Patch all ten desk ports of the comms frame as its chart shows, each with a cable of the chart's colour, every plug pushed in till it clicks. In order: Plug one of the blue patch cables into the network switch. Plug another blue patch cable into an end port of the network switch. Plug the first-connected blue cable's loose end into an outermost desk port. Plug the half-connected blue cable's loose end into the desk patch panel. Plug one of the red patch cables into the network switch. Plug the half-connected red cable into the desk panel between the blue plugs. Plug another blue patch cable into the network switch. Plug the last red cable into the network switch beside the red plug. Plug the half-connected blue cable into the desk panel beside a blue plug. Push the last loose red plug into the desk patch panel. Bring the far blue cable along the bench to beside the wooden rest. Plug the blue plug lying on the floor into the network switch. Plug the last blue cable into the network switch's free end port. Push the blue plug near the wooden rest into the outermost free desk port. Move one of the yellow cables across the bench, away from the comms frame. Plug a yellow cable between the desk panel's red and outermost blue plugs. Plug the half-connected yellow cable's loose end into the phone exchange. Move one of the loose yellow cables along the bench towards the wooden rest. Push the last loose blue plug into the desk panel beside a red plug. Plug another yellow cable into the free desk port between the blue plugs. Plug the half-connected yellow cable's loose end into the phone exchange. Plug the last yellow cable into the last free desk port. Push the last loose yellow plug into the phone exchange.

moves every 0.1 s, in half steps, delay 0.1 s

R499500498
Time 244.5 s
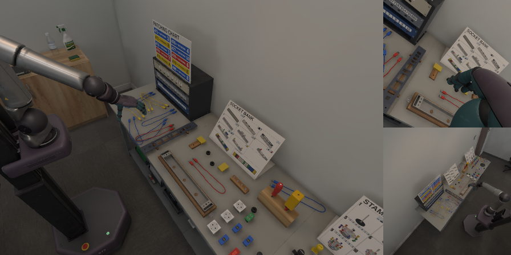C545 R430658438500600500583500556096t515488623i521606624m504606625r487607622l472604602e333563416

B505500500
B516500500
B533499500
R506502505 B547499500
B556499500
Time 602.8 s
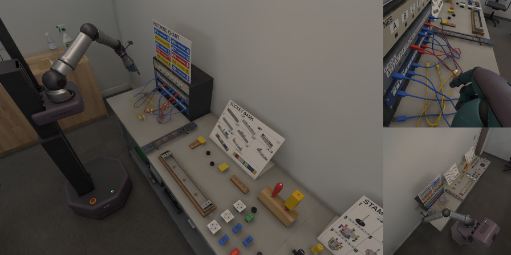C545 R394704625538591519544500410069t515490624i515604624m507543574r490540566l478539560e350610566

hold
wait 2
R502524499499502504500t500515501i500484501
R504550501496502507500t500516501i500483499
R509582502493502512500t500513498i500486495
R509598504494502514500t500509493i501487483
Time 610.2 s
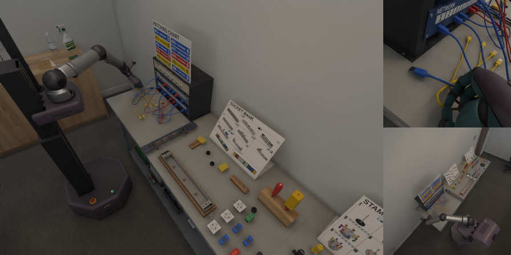C545 R391752639519596522574500433000t518540606i519554608m507545565r490542557l478541552e350646577

hold
hold
hold
R497490505502496499500
R495480512502494499500
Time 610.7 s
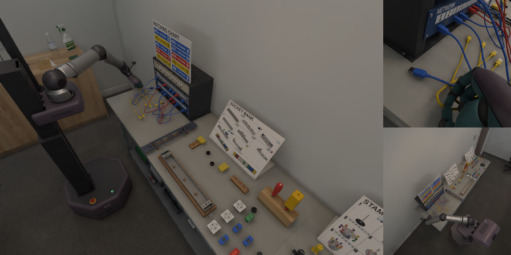C545 R391752639519596522574500433000t518540606i519554608m507545565r490542557l478541552e350646577

R490468522501490498500
R486458529501488498500
R485448534501488498500
R485440536502488499500
R488436531504488499500
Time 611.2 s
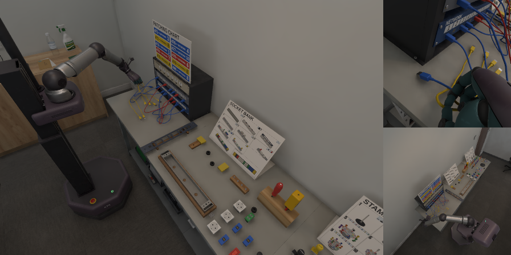C545 R389745644519595524579500439000t518540606i519554608m507545565r490542557l478541552e348643577

R489432526504490499500
R489434520503492497500
R490434517501494498500
R491438513502494499500
R493444510502494499500e491466496
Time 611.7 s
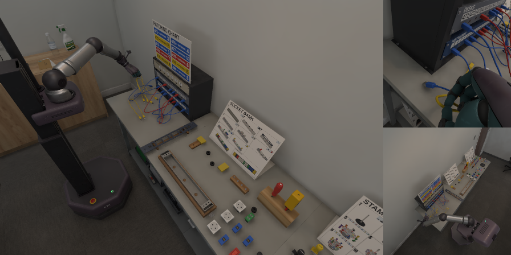C545 R387731650518594527583500444000t518540606i519554608m507545565r490542557l478541552e347634577

R494454508
R494460508502496499500
R495468506502498499500
R497474503502498499500
hold
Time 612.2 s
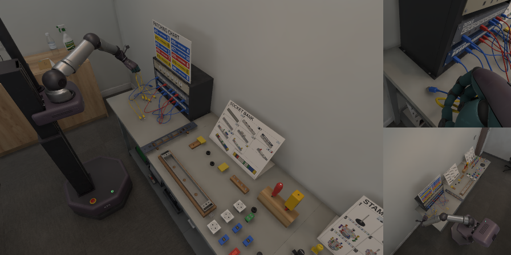C545 R386722653518594529585500447000t518540606i519554608m507545565r490542557l478541552e345627575

R499492498
hold
hold
R499488496
R500476494
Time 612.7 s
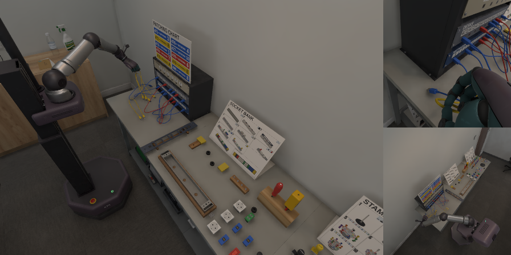C545 R386721653518594529585500447000t518540606i519554608m507545565r490542557l478541552e345627575

R499458490
R500446487
R500436485
R500432485
R501432483
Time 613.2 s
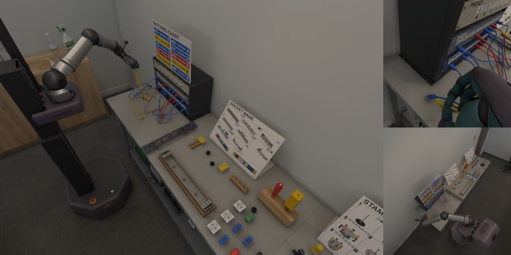C545 R386711651518594529585500447000t518540606i519554608m507545565r490542557l478541552e346620573

R503434482
R505440480
R505446482
R504454484
R504462486
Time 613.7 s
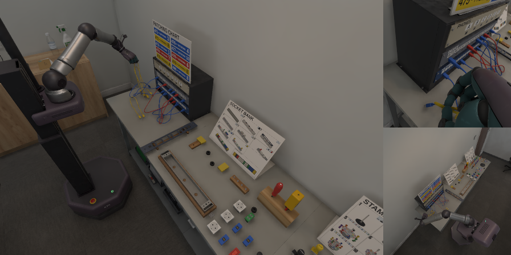C545 R387698648518594529585500447000t518540606i519554608m507545565r490542557l478541552e347610567

R503470489
R504476491
hold
R498492494
R499496496
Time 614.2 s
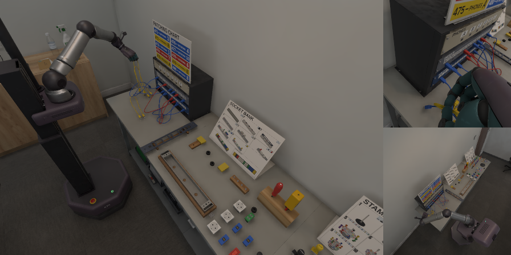C545 R388693647518594529585500447000t518540606i519554608m507545565r490542557l478541552e347606565

hold
hold
hold
hold
hold
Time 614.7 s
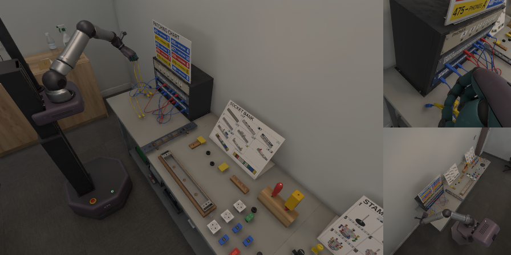C545 R387693646518594529585500447000t518540606i519554608m507545565r490542557l478541552e347606565

hold
hold
R500488494
R501478489
R502464485e492476488
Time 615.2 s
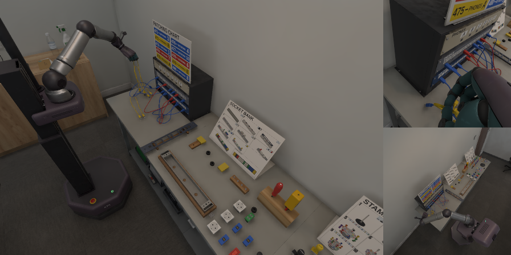C545 R388693646518594529585500447000t518540606i519554608m507545565r490542557l478541552e347606565

R503454482
R505444480
R505438480502500499500
R505436480
R503438482501500498500
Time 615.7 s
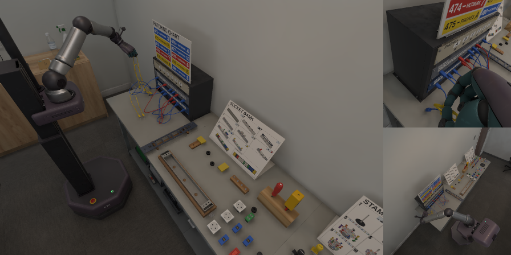C545 R389681643518594530585501447000t518540606i519554608m507545565r490542557l478541552e346597559

R501444483501500498500
R500452485503500497500
R501458489
R502464491
R500472492
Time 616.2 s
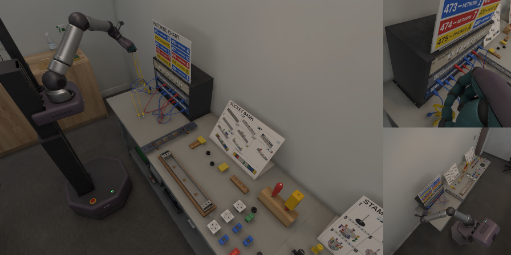C545 R389671640519593531585500447000t518540606i519554608m507545565r490542557l478541552e345592554

R500478492502500499500
R498486494
hold
hold
R499496496
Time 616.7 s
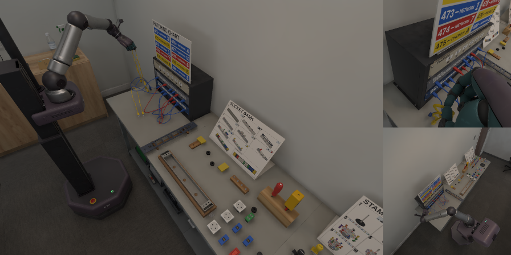C545 R389669640520593532585500447000t518540606i519554608m507545565r490542557l478541552e345591553

hold
hold
hold
hold
hold
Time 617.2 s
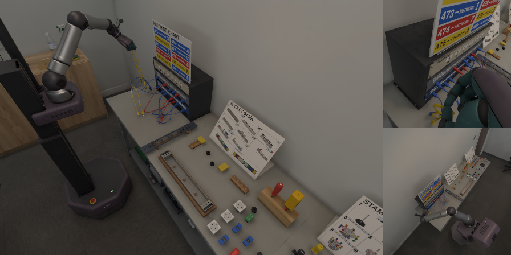C545 R389668640520593532585500447000t518540606i519554608m507545565r490542557l478541552e345591553

R498490499
R496482501502500499500
R495470506
R493464506503500497500
R494462508
R493462506
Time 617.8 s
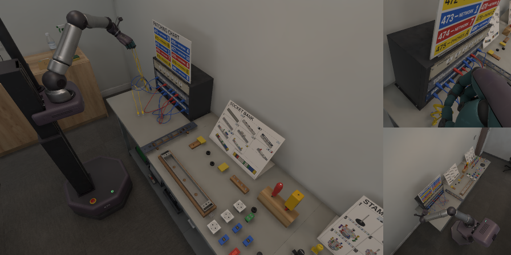C545 R389665641520592533585500447000t518540606i519554608m507545565r490542557l478541552e345590553

R493466506502500499500
R495472504502500499500
R497478503
R498484501502500499500
R498488499
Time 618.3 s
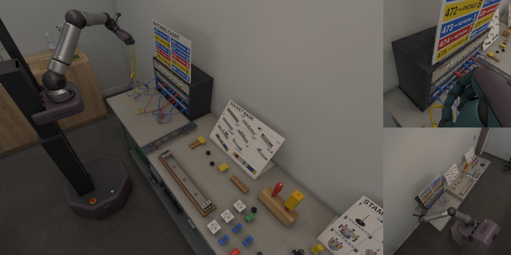C545 R388658643521592534585500447000t518540606i519554608m507545565r490542557l478541552e343589552

hold
hold
hold
hold
hold
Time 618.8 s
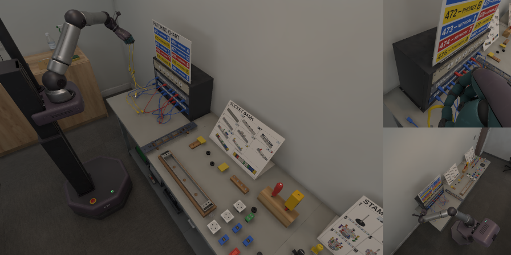C545 R387657643521591535585500447000t518540606i519554608m507545565r490542557l478541552e343589552

hold
hold
hold
hold
hold
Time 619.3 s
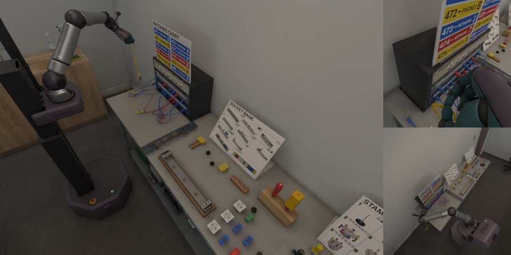C545 R387657643521591535585500447000t518540606i519554608m507545565r490542557l478541552e343589552

hold
hold
hold
hold
hold
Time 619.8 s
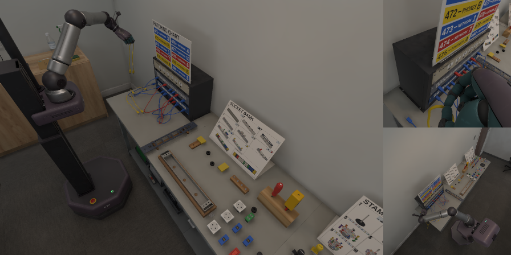C545 R387657643521591535585500447000t518540606i519554608m507545565r490542557l478541552e343589552

hold
hold
hold
hold
hold
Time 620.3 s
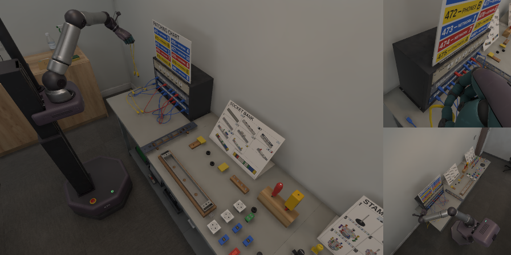C545 R387657643521591535585500447000t518540606i519554608m507545565r490542557l478541552e343589552

hold
hold
hold
hold
hold
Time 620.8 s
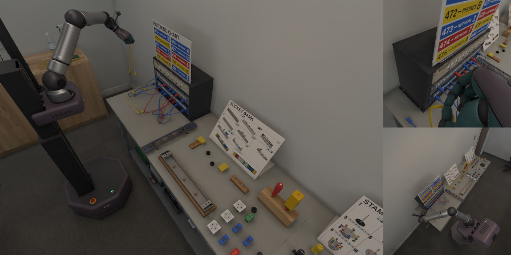C545 R387657643521591535585500447000t518540606i519554608m507545565r490542557l478541552e343589552

hold
hold
hold
hold
hold
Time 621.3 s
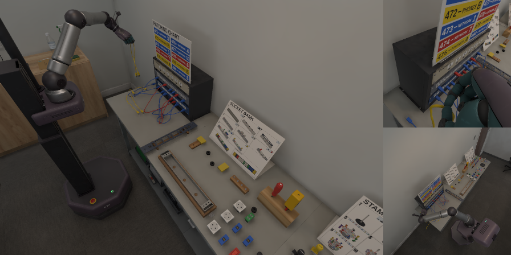C545 R387657643521591535585500447000t518540606i519554608m507545565r490542557l478541552e343589552

hold
hold
hold
hold
hold
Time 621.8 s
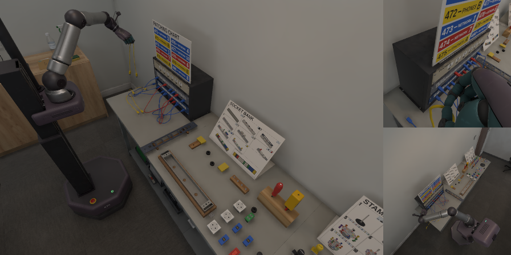C545 R387657643521591535585500447000t518540606i519554608m507545565r490542557l478541552e343589552

hold
hold
hold
hold
hold
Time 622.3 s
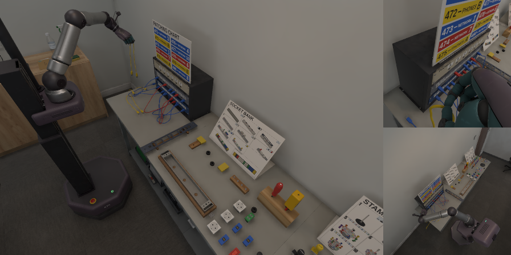C545 R387657643521591535585500447000t518540606i519554608m507545565r490542557l478541552e343589552

hold
hold
hold
hold
hold
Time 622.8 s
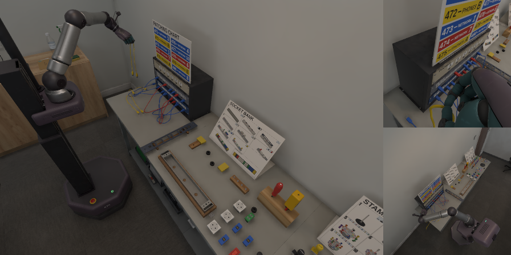C545 R387657643521591535585500447000t518540606i519554608m507545565r490542557l478541552e343589552

hold
hold
hold
hold
hold
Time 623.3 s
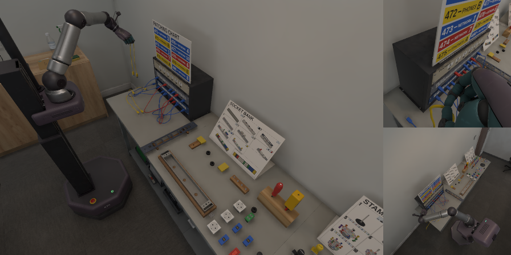C545 R387657643521591535585500447000t518540606i519554608m507545565r490542557l478541552e343589552

hold
hold
hold
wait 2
R496498485
R490498472
